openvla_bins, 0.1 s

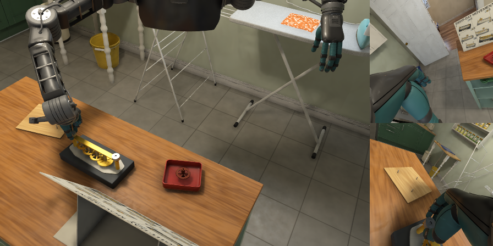R -401 35 1124, -3 73 68, -14 -68 72, 22, tips 16 28 124, 24 65 126, 6 65 126, -10 40 66. L 434 -211 1026, -3 73 68, 3 -68 73, 96, tips 15 12 123, 21 -106 124, 4 -106 125, -13 -107 122. Base. Camera 906, 3 -73 -68

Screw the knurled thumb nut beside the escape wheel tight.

127 128 128 125 148 147 54 128 125 128 128 128 128 128 130 127 128 128 128 128 128 128 128 128 128 255 128 128 128 128 128 128 128 128 128 128 128 128 128 128 128
